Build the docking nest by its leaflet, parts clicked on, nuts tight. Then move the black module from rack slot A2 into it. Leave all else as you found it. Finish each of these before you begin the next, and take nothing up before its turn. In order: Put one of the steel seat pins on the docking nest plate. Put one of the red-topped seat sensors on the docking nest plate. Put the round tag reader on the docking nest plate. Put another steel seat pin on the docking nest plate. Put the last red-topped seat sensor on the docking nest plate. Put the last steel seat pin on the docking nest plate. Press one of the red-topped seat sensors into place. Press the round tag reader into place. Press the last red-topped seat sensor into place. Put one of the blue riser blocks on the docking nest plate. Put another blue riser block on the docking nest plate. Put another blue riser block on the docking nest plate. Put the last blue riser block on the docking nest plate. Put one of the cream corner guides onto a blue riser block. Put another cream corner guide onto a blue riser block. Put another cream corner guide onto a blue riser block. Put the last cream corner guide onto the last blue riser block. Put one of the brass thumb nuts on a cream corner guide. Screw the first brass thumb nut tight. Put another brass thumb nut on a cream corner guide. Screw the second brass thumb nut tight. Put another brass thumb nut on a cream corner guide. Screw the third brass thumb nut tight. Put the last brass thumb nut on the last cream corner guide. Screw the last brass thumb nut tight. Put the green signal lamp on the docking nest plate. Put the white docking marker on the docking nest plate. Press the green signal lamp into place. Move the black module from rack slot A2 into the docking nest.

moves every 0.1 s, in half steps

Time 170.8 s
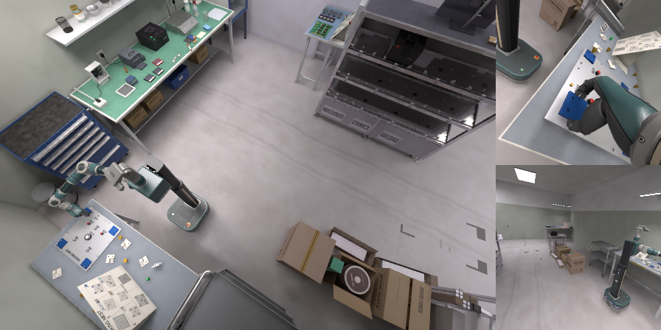C566 R175919327498600498587501450053t515513624i523581625m507581625r490543556l478542551e205849393

R504506501
R504510498
R503516500
R504520501
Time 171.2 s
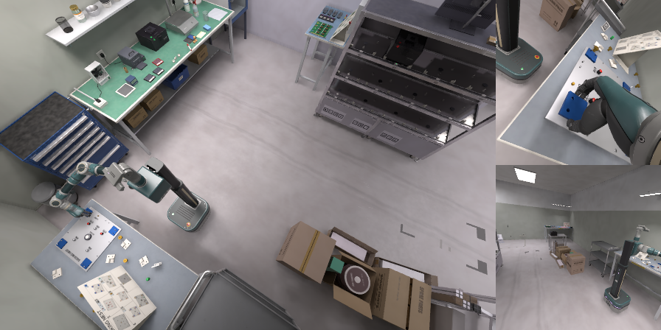C566 R175922326498600498587501451053t515513624i523581625m507581625r490543556l478542551e205850393

R503522503
R503522503
R503522500
R504524501
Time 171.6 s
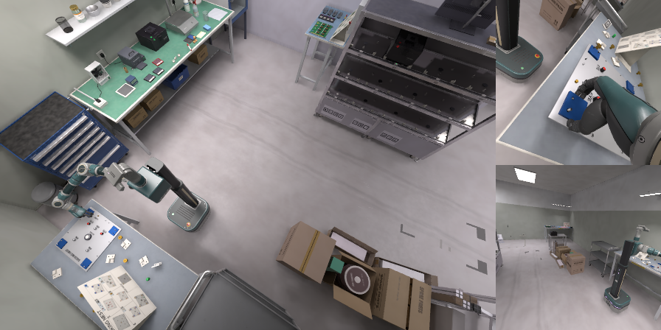C566 R175927326498600498587501450053t515512624i523581625m507581625r490543556l478542551e205852391

R504514501
hold
R503498503
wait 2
Rt501508500i499496500m500496499
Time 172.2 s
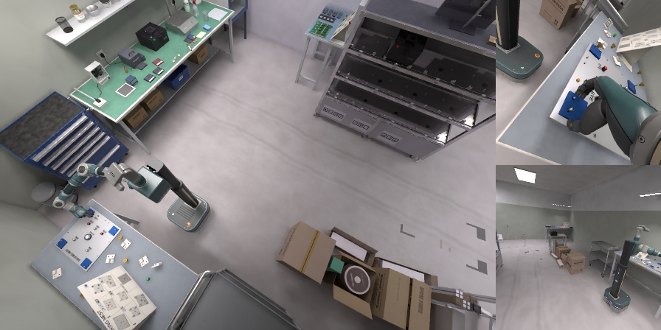C566 R175928326498600498587501450053t515512624i523581625m507581625r490543556l478542551e205852391

Rt501500500i500499500m500499500
Rt500499500i500501500m500501500
Rt500499500i500502500m500502500
Rt500498500i500503500m500503500
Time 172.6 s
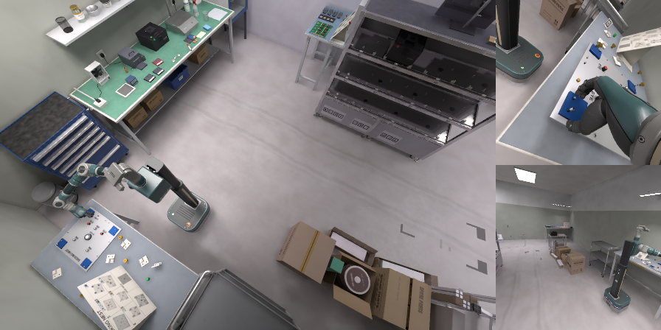C566 R175928327498600498587501450057t515510624i523582625m507583625r490543556l478542551e205852391

Rt500498500i500503500m500503500
Rt500492500i500509500m500508500r500498504l500499503
Rt500492500i501512500m500508500
Ri501511500r500498507l501498506
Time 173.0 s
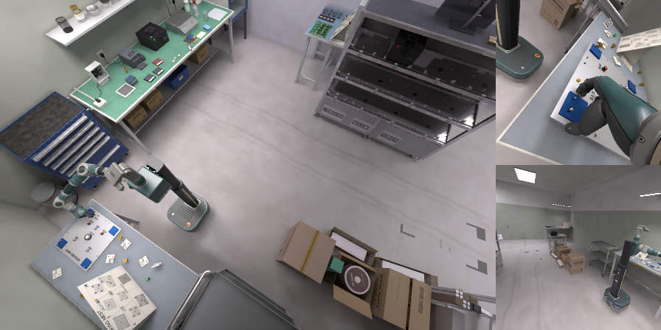C566 R175928327498600498587501450072t515504624i523591625m507590625r490541559l478541553e205852391

Ri500503500m499503501
R503498500i500498500r500500504l500500503
Rr500500502l500500502
Ri500498500r500500502l500500502
hold
R503484500r500500501
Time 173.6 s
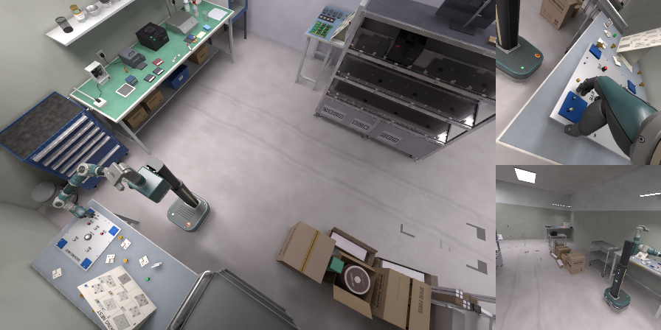C566 R175928327498600498587501450077t515501624i524593625m506592626r490541565l478539559e205852391

R503458500m500500499
R510430495500502500500
R526410486500506500500
R551420470500508500500e501472523
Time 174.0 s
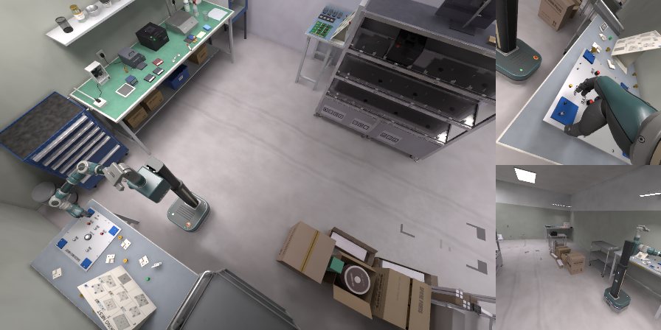C566 R176919326498600498586501450076t515501624i524593625m506592625r490541566l479539559e205849395

R581448449500510500500m500500501
R601478435499510499500
R609492429499510499500
R610498432501510499500
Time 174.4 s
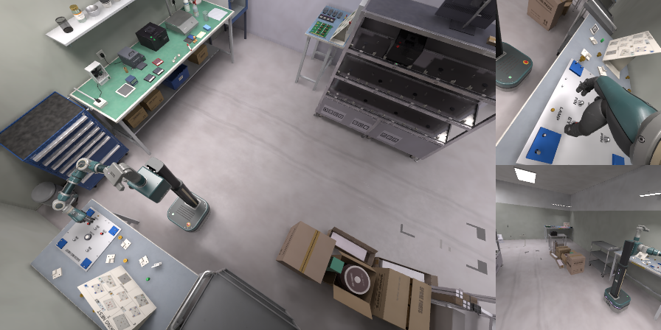C566 R194909313498600498582501443076t515501624i524593625m506592626r490541566l479539559e206847397

R611498430501510499500
R611498430499508499500e492500464
R611498430499508499500e494500459
R609498429499510499500e493500451
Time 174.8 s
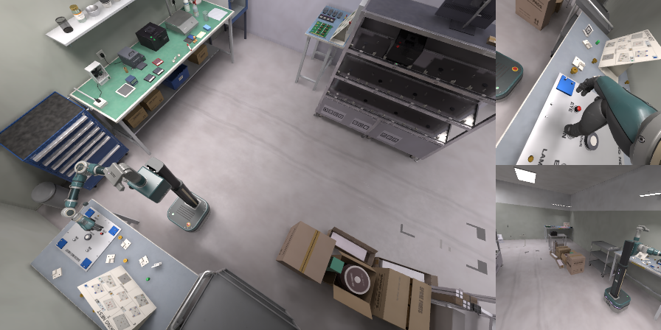C566 R216909299498600499579501438076t515501624i524593625m506592626r490541566l479539559e204847390

R611500430499510499500e494500444
R608500430499510499500
R608498430499510499500
R610498432500510500500
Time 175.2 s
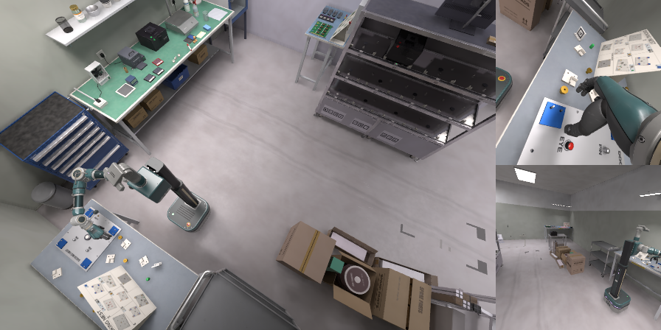C566 R234909286499600499575500433076t515501624i524593625m506592626r490541566l479539559e204847377

R611498430500508500500e507498412
R611498430500508500500e512494406
R611498430499510499500e520492400
R610498432499510499500e528492397
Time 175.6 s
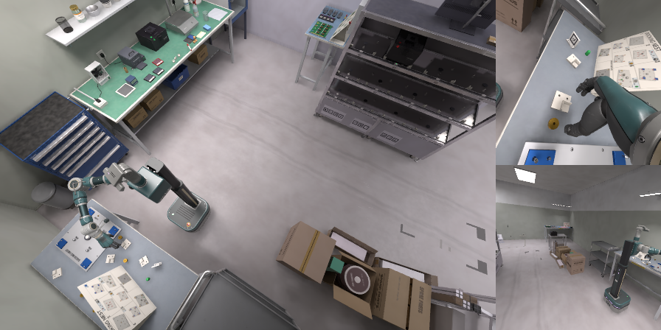C566 R259909270499600500570500428076t515501624i524593625m506592626r490541566l479539559e206846357

R610498432500510500500
R608498430500510500500
R610500432500510500500
R610500432497510500500e560498400
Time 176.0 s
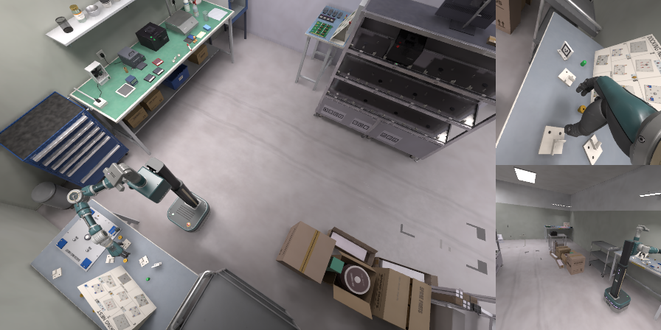C566 R280909255500600501565501424076t515501624i524593625m506592626r490541566l479539559e215845335

R610500432497508500500
R605502433500508500500
R599508438500510500500
R577522453500510500500
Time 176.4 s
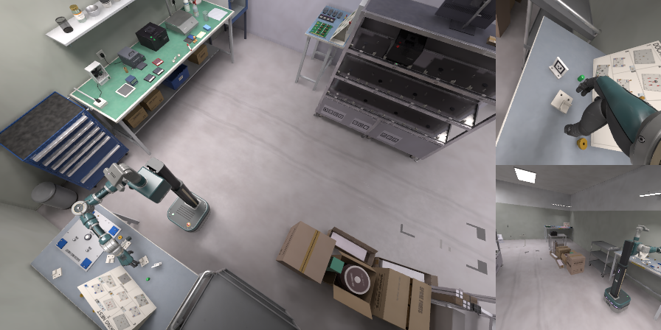C566 R301910241500600501560501420076t515501624i524593625m506592626r490541566l479539559e229846316

R547536472e543522464
R519536488497504500500e519516485
R507522498
hold
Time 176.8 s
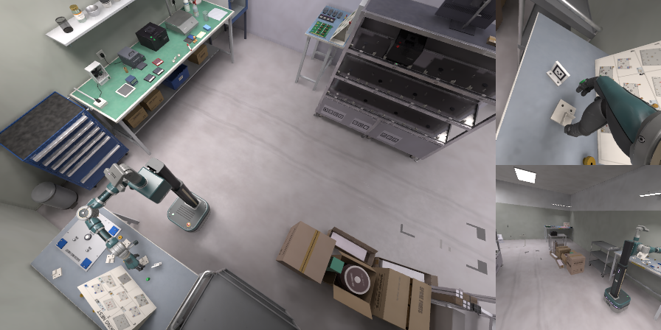C566 R307917237500600500557500418076t515501624i524593625m506592626r490541566l479539559e235849311

hold
hold
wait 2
R500500500
R500502500
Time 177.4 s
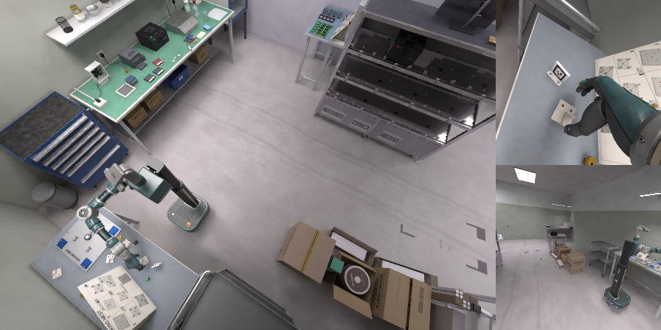C566 R307916237500600500557500418076t515501624i524593625m506592626r490541566l479539559e235849312

hold
hold
hold
R501522501
R499546501
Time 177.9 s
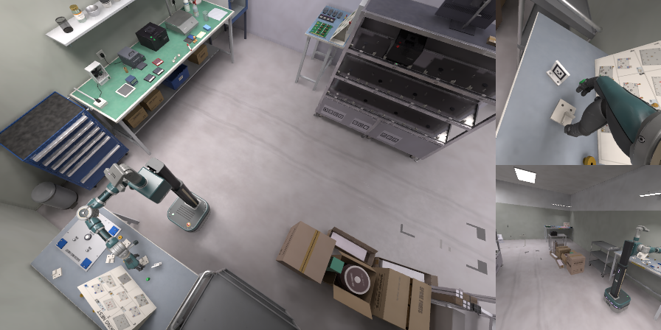C566 R307918237500600500557500418076t515501624i524593625m506592626r490541566l479539559e235850312

R497562500
R499558499500502500500
R501548501
R503536503
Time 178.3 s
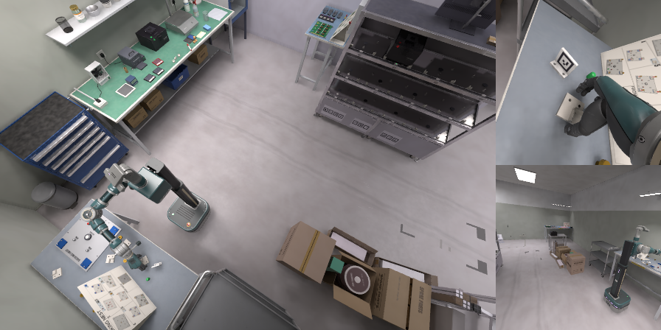C566 R306929237500600500556500417076t515501624i524593625m506592626r490541566l479539559e236858312

R501518501
hold
hold
Rt500506500i500495500m500495500
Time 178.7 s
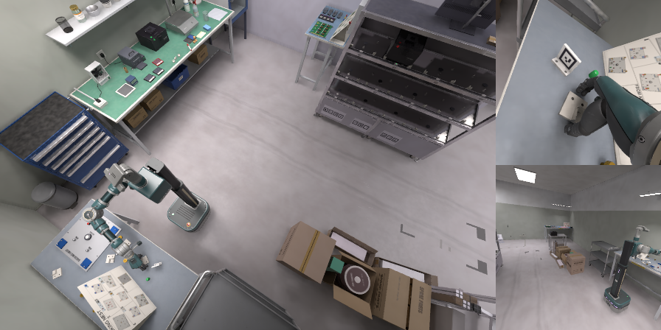C566 R306932237500600500556500417076t515501624i524592625m506592626r490541566l479539559e237859312

hold
Ri500495500
Rt500505500i500495500m500495500
Rt500505500i500495500m500495500
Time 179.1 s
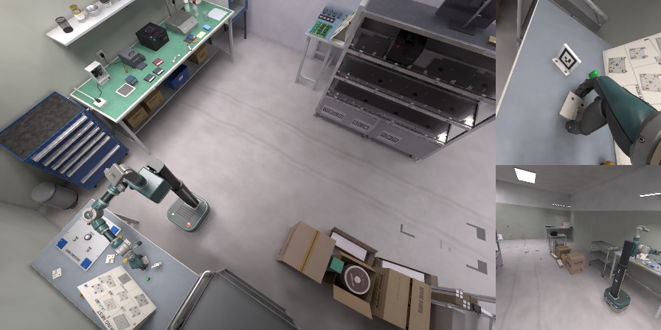C566 R306932237500600500556500417064t515508624i524585625m506588625r490541566l479539559e237859312

Rt500505500i500495500m500495500
Rt500504500i500495500m500495500
Rt500504500i500495500m500495500
Rt500499500i500499500m500495500
Ri500501500m500495500
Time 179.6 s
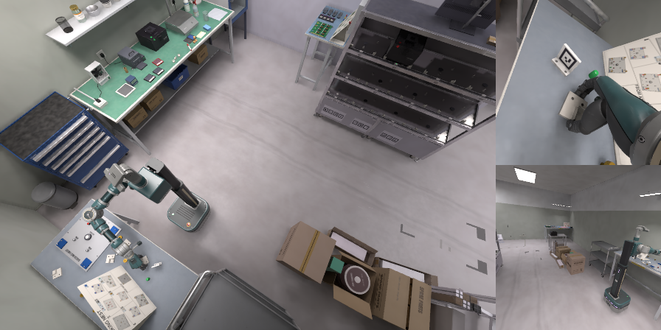C566 R306932237500600500556500417057t515510624i524582625m506583626r490541566l479539559e237859312

Rm500495500
Rm500495500
Rm500495500
Rt500506500i500497500m500498499
Rt500511500i499495500m500495499r500500498l500500498
Rt501516498i499493499m500493498r500500497l501500497
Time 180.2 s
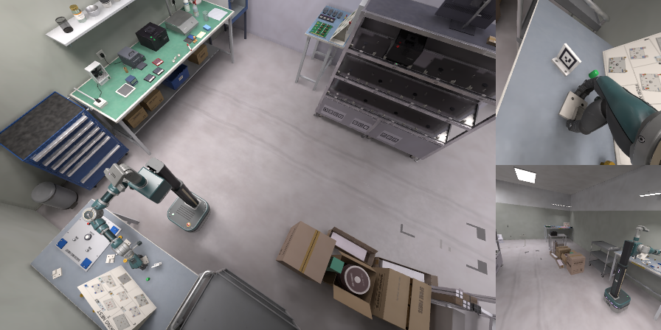C566 R306932237500600500556500417054t515512625i524581625m506581625r490541565l478539558e237859312

hold
Rt501515498i500492499m500491498r500500497l501501498
Rr500500497l500500498
Rl500500498
Rr500500497l500500498
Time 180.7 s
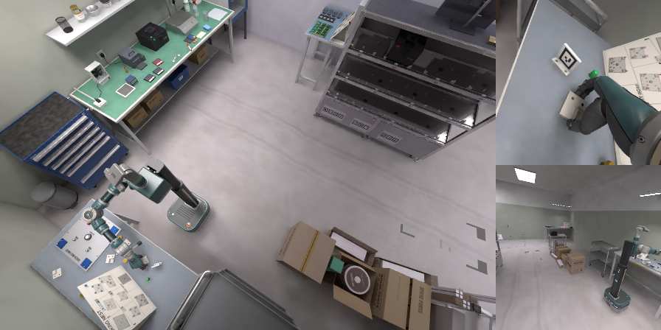C566 R306932237500600500556500417053t515512624i524581625m507581625r490540560l479540555e237859312

R504496501
R503474500r500501497l500501498e496476499
R501444501500498500500
R496414504500494500500
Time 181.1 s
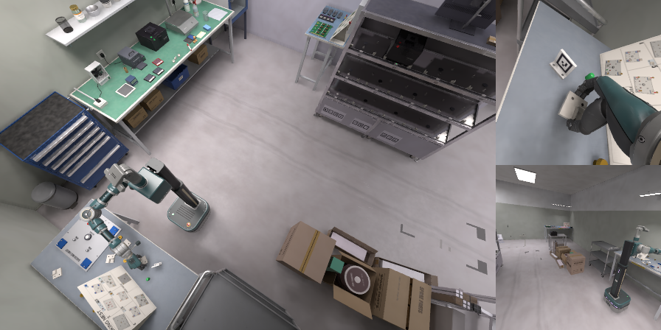C566 R306925237500600500557500418053t515512624i524581625m507581625r490541557l479541552e236855312

R486402512500490500500m499492499r499501499l500501499
R456416533500486500500
R428444556500484500500e431466565
R406474572500484500500r500501499l500500499
